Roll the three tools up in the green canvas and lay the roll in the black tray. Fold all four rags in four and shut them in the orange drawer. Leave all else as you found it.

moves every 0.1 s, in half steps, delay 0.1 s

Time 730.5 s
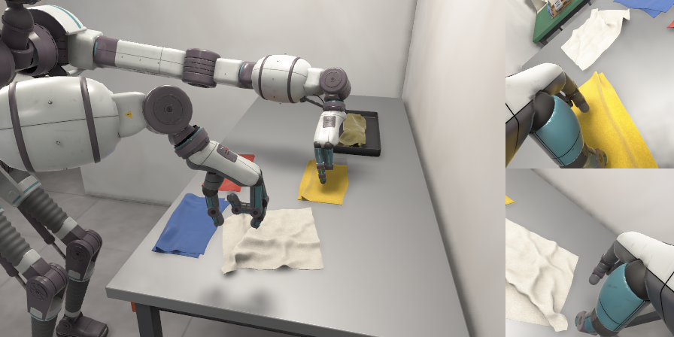C526 R494611421500600500599500487031t521523653i522594654m508554593e359557386 L554636524507600500524499597045t522487653i522397655m509446593e460578592

L500514500
L500512500
L500512500
L500510500
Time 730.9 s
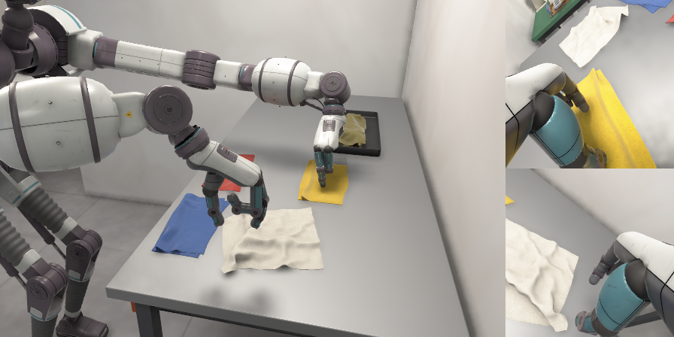C526 R494611421500600500599500487031t521523653i522594654m508554593e359557386 L554639524506600500524499597045t522487653i522397655m509446593e459579591

L500508498
L500506500
hold
hold
L500504498t500498500i500502500
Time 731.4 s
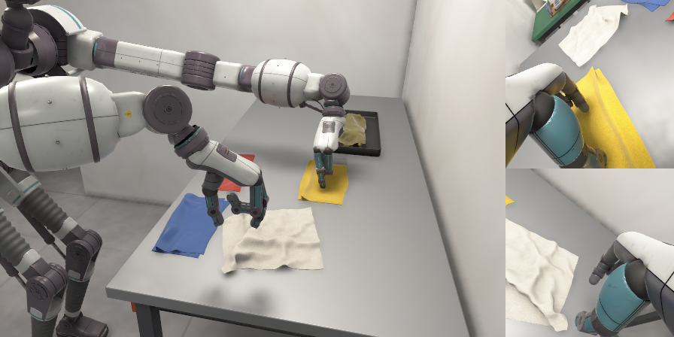C526 R494611421500600500599500487031t521523653i522594654m508554593e359557386 L554640524507600499524499597045t522487653i521397655m509446593e459579591

L499504496t500495500i500504500
Lt500487499i501512499m500500497
L499504496t501478498i502521498m500501496
Lt501476496i503524496
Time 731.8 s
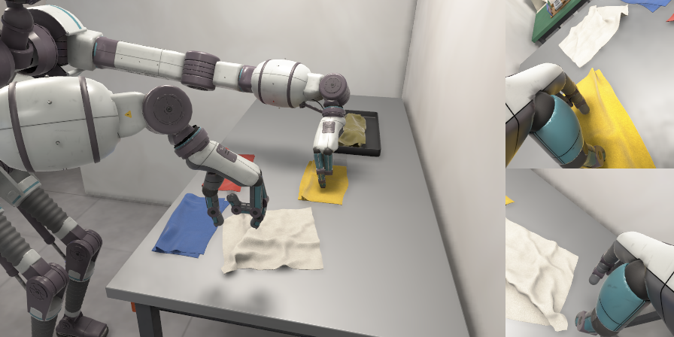C526 R494611421500600500599500487031t521523653i522594654m508554593e359557386 L554640523506600499524499597033t522478653i522404654m509445591e459580591

L500504498t501481497i502519497m500500496
L499502496t500492499i501508499m500500496
Lt500499501i500501501
L499500496t500505502i499495502m500501500
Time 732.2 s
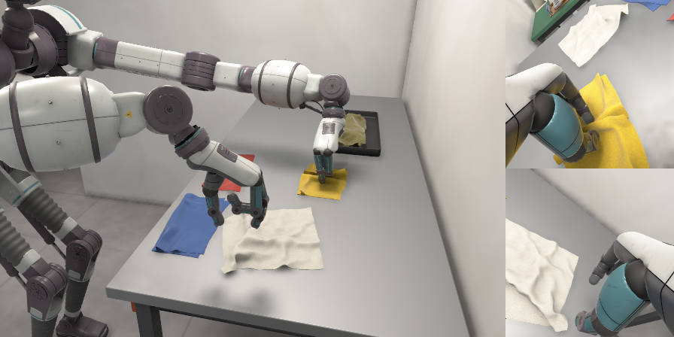C526 R494611421500600500599500487031t521523653i522594654m508554593e359557386 L554641523506600500524499597002t522458650i524426651m509446586e459580590

L499502496t499508502i498491502m500501504
L499502496t499513502i498487502m500499506
L499502496t499508501i499492502m500499505
L499504496t500507501i499493502
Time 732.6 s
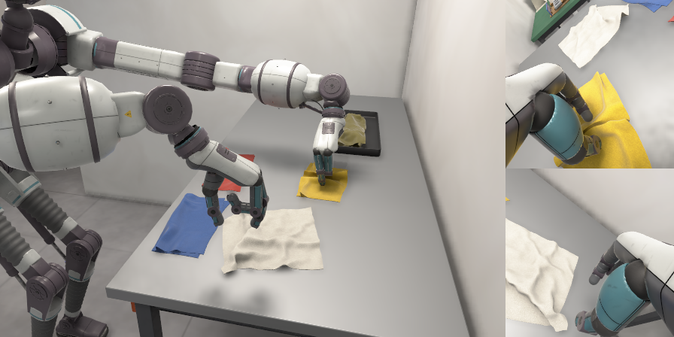C526 R494611421500600500599500487031t521523653i522594654m508554593e359557386 L553640522507600500524499597016t521468653i523417653m509446590e459580590

Lt500500501m500500502
L499506496t500497500i499498500
L499506494t501491499i501504499m500499500
Lt502484496i502512497m500500497
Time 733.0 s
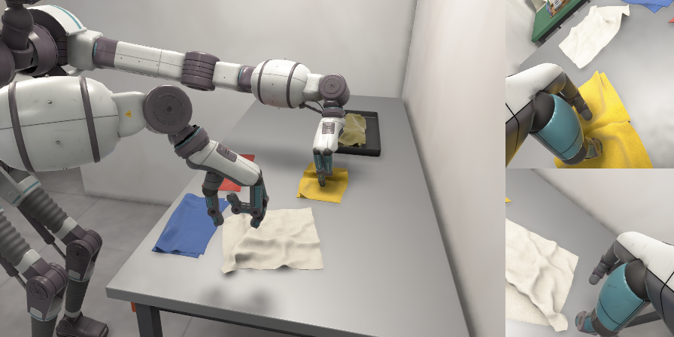C526 R494611421500600500599500487031t521523653i522594654m508554593e359557386 L553640521507600499524499597018t521469653i523416654m509446592e459580590

L499504496t502478494i503519495m500501496
L500504498t501481494i502517495m500500496
L499502496i502511497m500500496
Lt501491498i502509498m500500496
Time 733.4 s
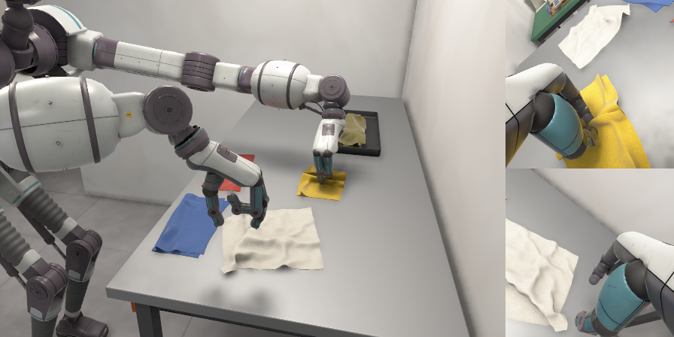C526 R494612421500600500599500487031t521523653i522594654m508554593e359557386 L553641521507600500524499597000t523451649i525430651m509446588e459580589

L499500496t501490497i502510497m500500496
L499502496t501488497i502511497m500500496
Lt500487496i501513496m500500496
L499502494m500500496
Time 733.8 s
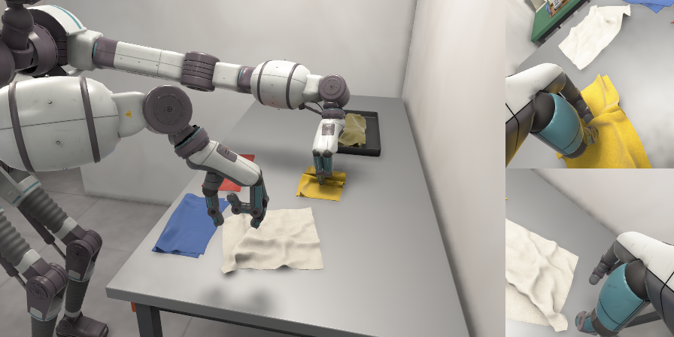C526 R494611421500600500599500487031t521523653i522594654m508554593e359557386 L553640520507600500524499597000t523451650i526430652m509446583e459580589

L499504494t501486496i502514495m500499497
L499504494t501485495i502515495
Lm500498499
Li503516494
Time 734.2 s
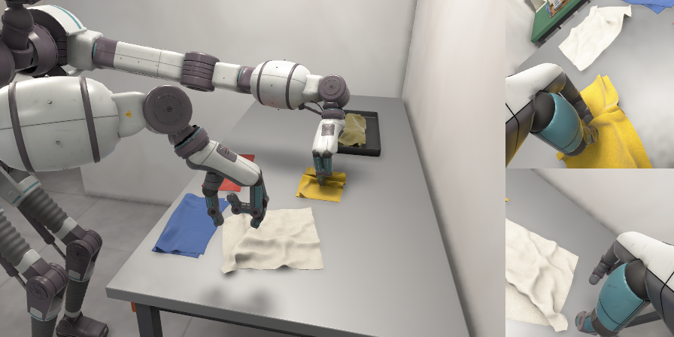C526 R494611421500600500599500487031t521523653i522594654m508554593e359557386 L553640519507600500524499597000t523451651i525430653m509445579e459580588

Lt501484494i503516494
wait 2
L500500502
L500496502
L500494502e502490510
L500490500e501488508
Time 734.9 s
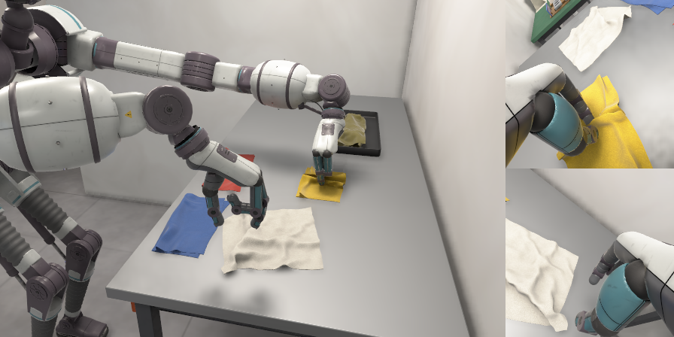C526 R494612421500600500599500487031t521523653i522594654m508554593e359557386 L552640519507600500524499597000t523451651i525430653m509444579e459580589

L500486500i502517493
L500486498
L500486500i503517494
L500486500
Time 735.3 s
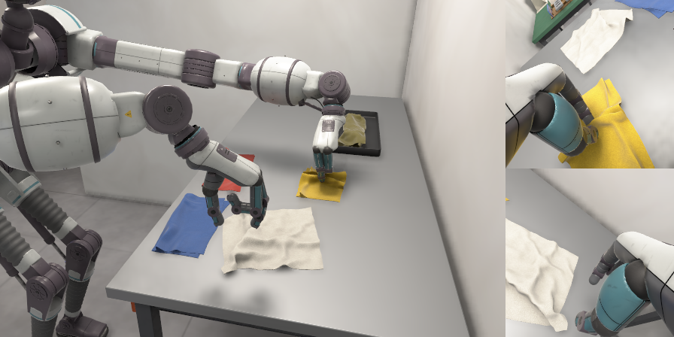C526 R494611421500600500599500487031t521523653i522594654m508554593e359557386 L553637519507600500523499597000t523451651i525430653m509444579e459578590

L498484502
L498482500t501483494i503517493
L498482500500500502500t501482494
L498480500
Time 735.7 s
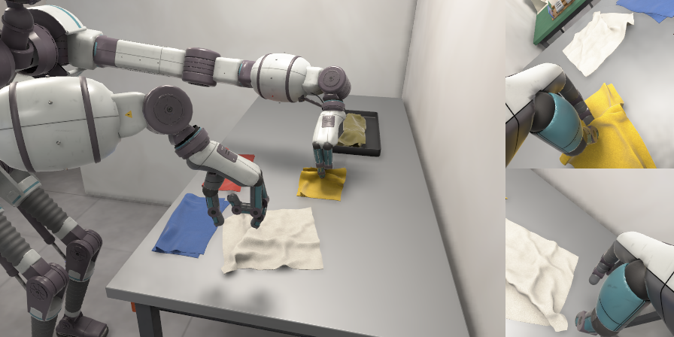C526 R494611421500600500599500487031t521523653i522594654m508554593e359557386 L552634519507600500524499597000t523451651i525430653m509444579e460577591

L498480500498500502500i503518493
L496480503
L496480503500500502500
L494478503500500502500t501482493
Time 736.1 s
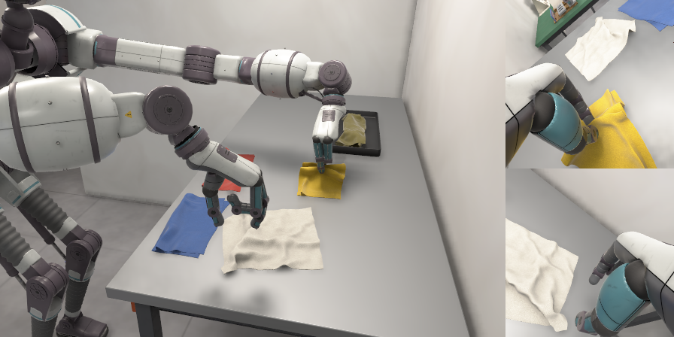C526 R494612421500600500599500487031t521523653i522594654m508554593e359557386 L552630519505600499524499597000t522450652i524430654m509444579e460575592

L494476501
L494476501498500502500
L494474501
L494476501500500502500
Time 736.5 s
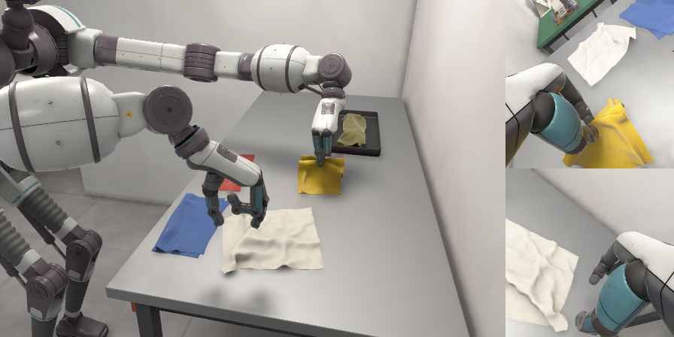C526 R494611421500600500599500487031t521523653i522594654m508554593e359557386 L550625519504600499524500597000t522450652i524430654m509444579e460574594

L496484503500500502500
hold
L500500500
hold
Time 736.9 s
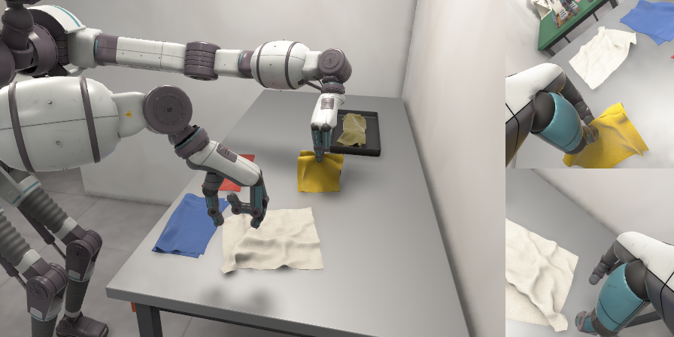C526 R494611421500600500599500487031t521523653i522594654m508554593e359557386 L550622520503600499524500597000t522450652i524430654m509444579e461572595

hold
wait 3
L498492502
L494482503
L492476503500500502500
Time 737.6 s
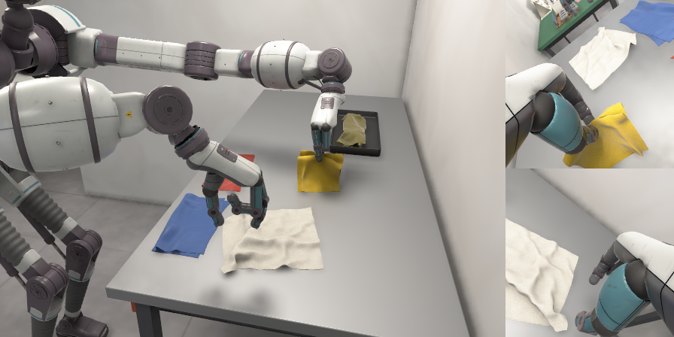C526 R494612421500600500599500487031t521523653i522594654m508554593e359557386 L550621520503600499524500597000t522450652i524430654m509444579e461572595

L491478504
L491480504
L491480504500500502500
L492480503
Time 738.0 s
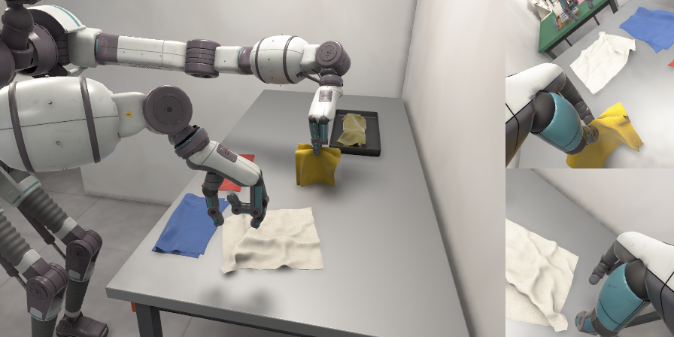C526 R494611421500600500599500487031t521523653i522594654m508554593e359557386 L548616521502600499524500597000t522450652i524430654m509444579e461571598

L492478503
L493480505500500502500e499488514
L491478504
L491478504
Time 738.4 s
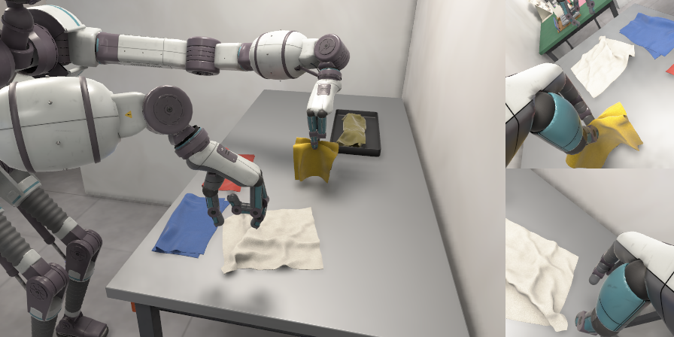C526 R494611421500600500599500487031t521523653i522594654m508554593e359557386 L546612522501600500523500597000t522450652i524430654m509444579e461570601

L492478503500500502500
L493478505
L492480503
L492480503500500502500
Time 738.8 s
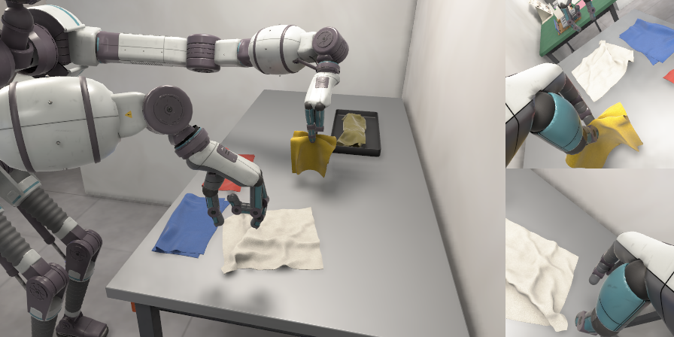C526 R494612421500600500599500487031t521523653i522594654m508554593e359557386 L544607522501600500523500597000t522450652i524430654m509444579e461568603

L492480503
L494486501
hold
hold
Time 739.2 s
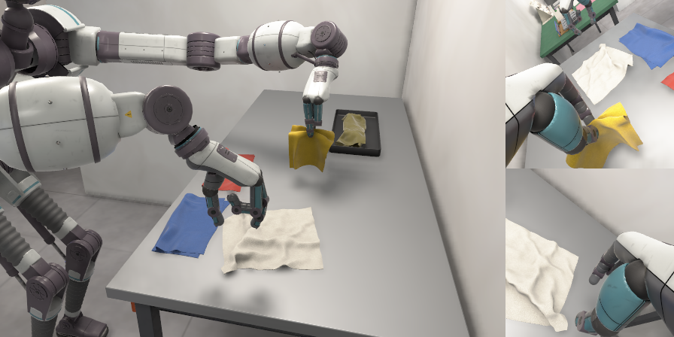C526 R494611421500600500599500487031t521523653i522594654m508554593e359557386 L543604523500600500523500597000t522450652i524430654m509444579e461567605

hold
hold
hold
hold
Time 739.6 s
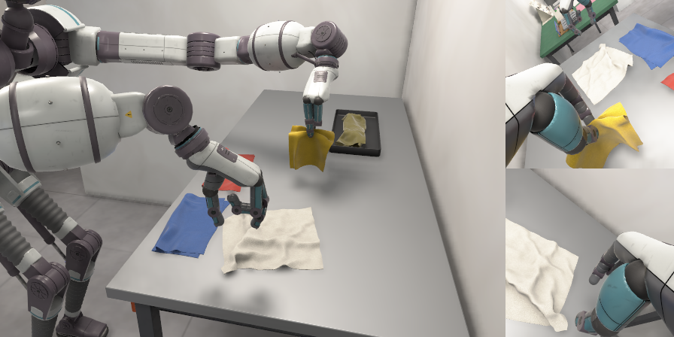C526 R494612421500600500599500487031t521523653i522594654m508554593e359557386 L543604523500600500523500597000t522450652i524430654m509444579e461567605

hold
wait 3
B493500500
B480500500
B464500500
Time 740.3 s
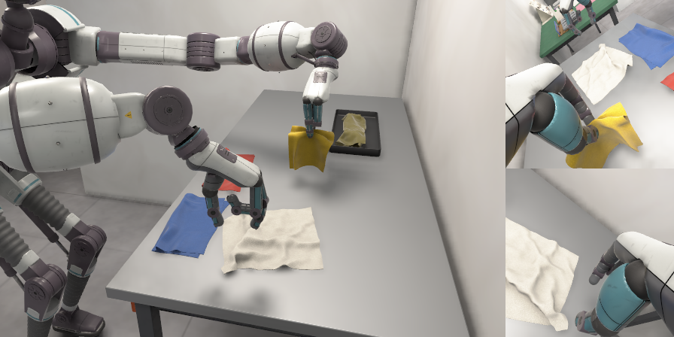C526 R493612421500600500599500487031t521523653i522594654m508554593e358557386 L542605523499600500523500597000t522450652i524430654m509444579e460567605

B451500500
B443500500
B442500500
B447500500
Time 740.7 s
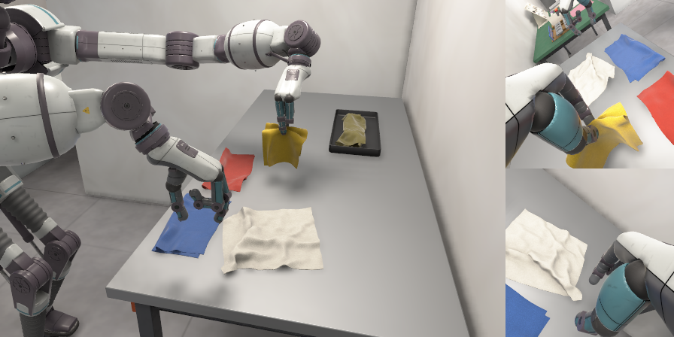C526 R472611427500600500599500487031t521523653i522594654m508554593e341557391 L521604528500600500523500597000t522450652i524430654m509444579e443567609

B458500500
B473500500
B489500500
hold
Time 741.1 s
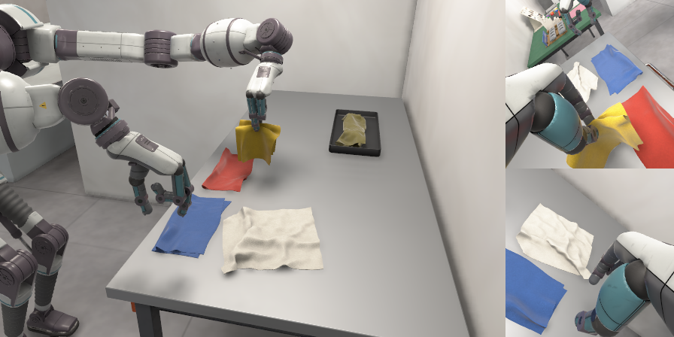C526 R456611431501600500599499487031t521523653i522594654m508554593e323557395 L505603532500600500523500597000t522450652i524430654m509444579e425567614

hold
hold
hold
hold
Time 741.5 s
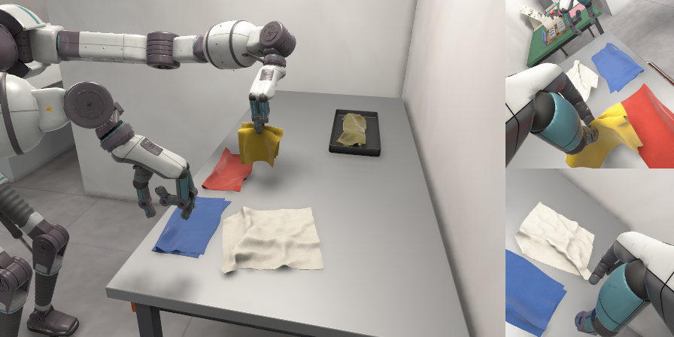C526 R459612430500600500599500487031t521523653i522594654m508554593e323557395 L507605532499600500523500597000t522450652i524430654m509444579e425567614

hold
hold
hold
hold
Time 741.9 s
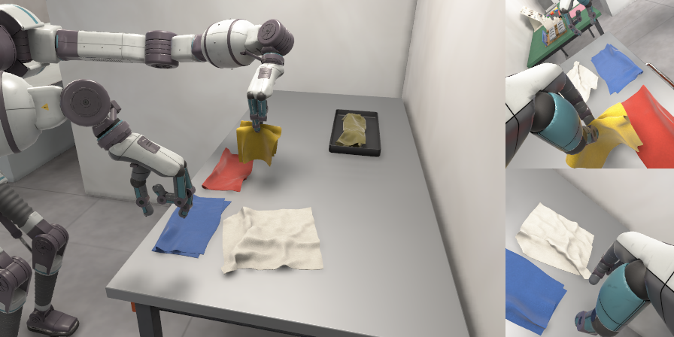C526 R458611430500600500599500487031t521523653i522594654m508554593e323557395 L507604532500600500523500597000t522450652i524430654m509444579e425567614

hold
Rt500499500
Rt500496500i500504501m500500503
Rt500486502i501511502m499505524
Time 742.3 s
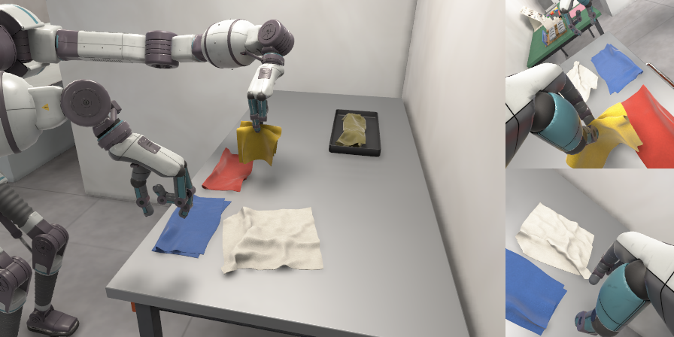C526 R458611430500600500599500487032t521522653i522595654m508554593e323557395 L506604532500600500523500597000t522450652i524430654m509444579e425567614

Rt501476501i503526501m498531550
Rt501474499i507528499m498560553
Rt501478497i504517498m499567534
Ri505509498m500540510
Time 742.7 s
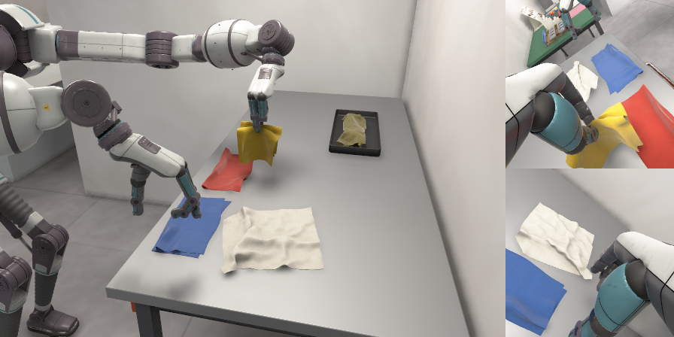C526 R458612430500600500599500487094t522496654i527624655m506597651e323557395 L507604532500600500523500597000t522450652i524430654m509444579e425567614

Rm500521500
Ri502504499
hold
hold
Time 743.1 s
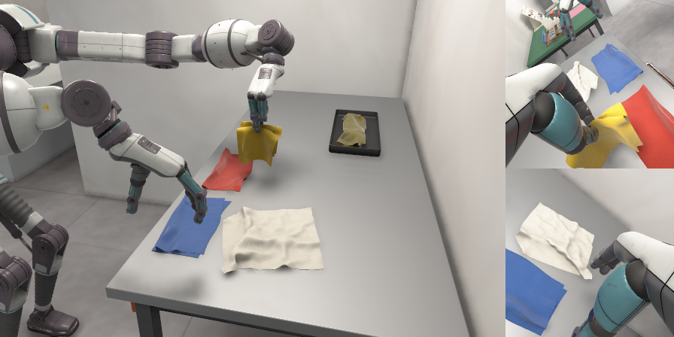C526 R458612430500600500599500487119t522487652i530629654m506629654e323557395 L507604532500600500523500597000t522450652i524430654m509444579e425567614

hold
hold
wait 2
R485500517499502496500t500502501i500498501m500498500
R470502534499502492500t500505501
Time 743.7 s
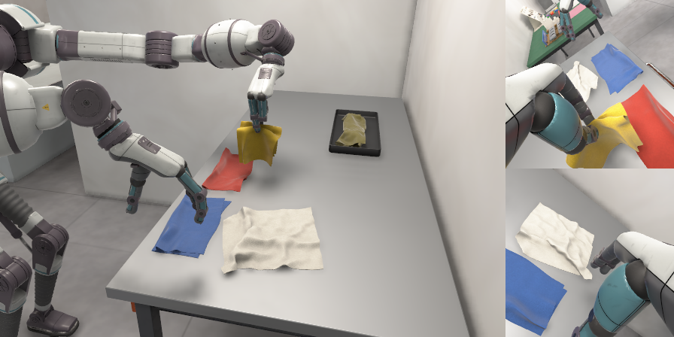C526 R458611430500600500599500487119t522487652i530630654m506630654e323557395 L507604532500600500523500597000t522450652i524430654m509444579e425567614

R461502544498502488500i500495501m500495500
R463502543498504488500t500506501i500499500m500499500
R466506545498504490500t500512503i500496501m500497501
R468508545498504490500t499501500i500503498m500497500
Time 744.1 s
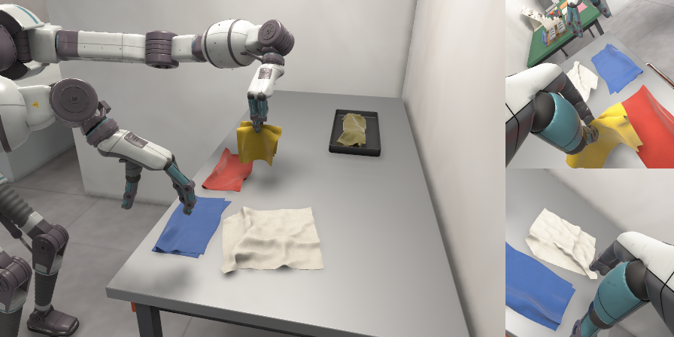C526 R451612438508600499599492485112t522491653i530622656m506626654e317558393 L506604532500600500523500597000t522450652i524430654m509444579e425567614

R469510542498502490500t499500499i500503498m500495500e483502495
R469510542498502490500i500502498m500495500
R469510542498504490500t500499499i500499498m500495500
R469510544498504490500t500501499i501498498m500495500
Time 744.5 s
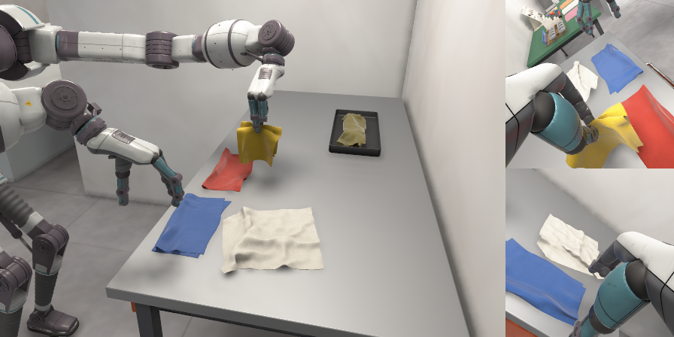C526 R445613447515599497597484483103t521496654i529618657m506622654e313559392 L507604532500600500523500597000t522450652i524430654m509444579e425567614

R469514544499502492500t500505500m500495500
R471514544499502492500i500496499m500495500
R473514544498504490500t500505500m500495500
R475514543498504490500t500505500i500496500m500495500
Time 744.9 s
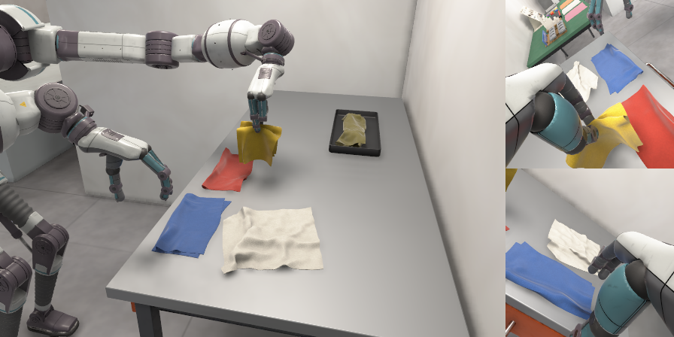C526 R439616456522597495595477481095t521499653i530615655m506615654e311562391 L507604532500600500523500597000t522450652i524430654m509444579e425567614

R476516545498502490500t500504500i500496500m500495500
R476518545498502490500t500504500i500496500m500495500e506510501
R476522545497502486500t500504500i500496500m500496500
R476526545496500480500t500504500i500496500m500495500
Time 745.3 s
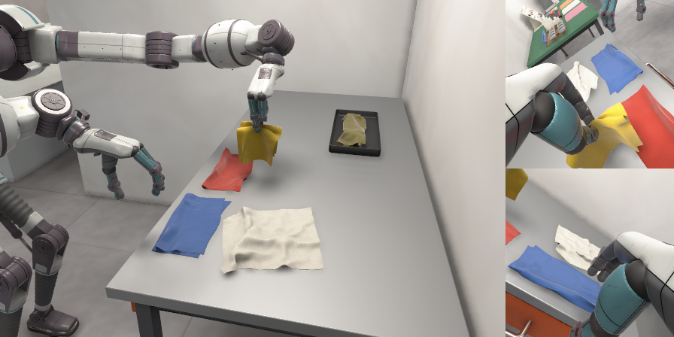C526 R434619465529595493593470479084t521504653i530609655m506609654e312566392 L507604532500600500523500597000t522450652i524430654m509444579e425567614

R472536548494500479500t500504500i500496500
R473542550494500479500t500504500i500496500m500496500
R475548551496500480500t500504500i500496500
R475554551496500480500t500504500i500496500m500496500e523552516
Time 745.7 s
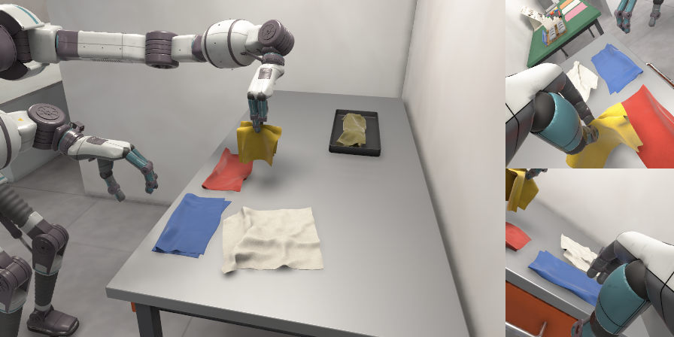C526 R430625475543590490587456480075t521509653i530605655m506604654e314573393 L507604532500600500523500597000t522450652i524430654m509444579e425567614

R476556549494500479500t500504500i500497500e528556521
R479558551494500479500t500504500i500496500m500496500e529562523
R484558546494500479500t500504500e527566526
R487556541494500479500t500504500i500496500m500496500e523566526
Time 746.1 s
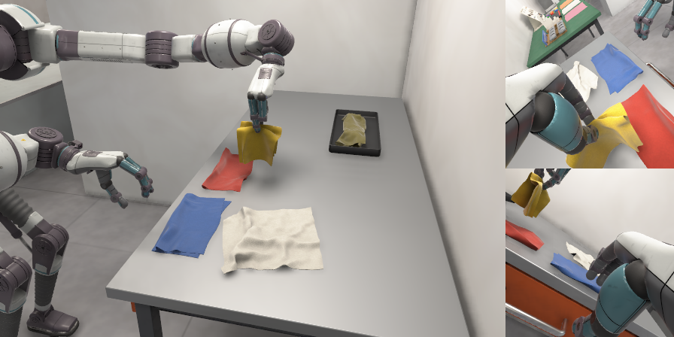C526 R425635485556582487580443482066t521514653i530600655m506600654e319585397 L507604532500600500523500597000t522450652i524430654m509444579e425567614

R492554534494500479500t500504500i500497500e521562527
R495548529496500478500t500504500i500496500m500496500e519556527
R500544524497500482500t500504500
R502538522496500487500t500505500i500496500
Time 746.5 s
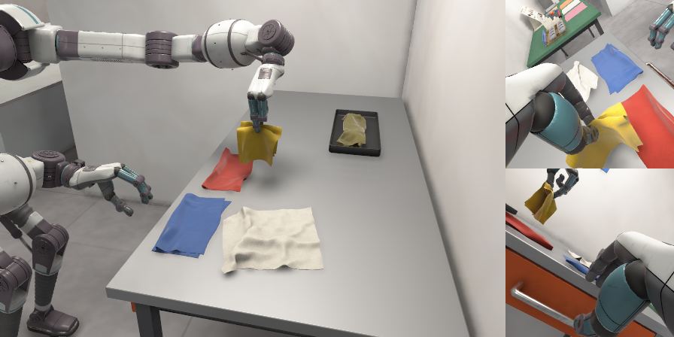C526 R424646493568572485570431484057t521519653i530596655m506596654e323597402 L507604532500600500523500597000t522450652i524430654m509444579e425567614

R506536519496500489500t501512498i500491498m500496499
R504534520498500488500t500501500i500497500m499497500
R505534515498500488500t500499500m499500500e514530522
R506530513498500488500t500502500i500498500m500499500e514526520
